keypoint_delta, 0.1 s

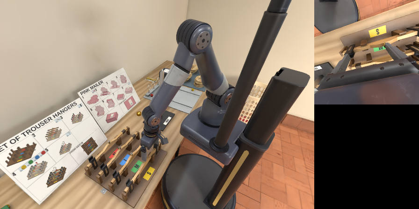R -9 658 488, -1 100 -2, -49 -2 -87, 109. Base. Camera 776, 2 60 80, 100 -4 0

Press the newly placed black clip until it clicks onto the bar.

R508479518496500496500499504
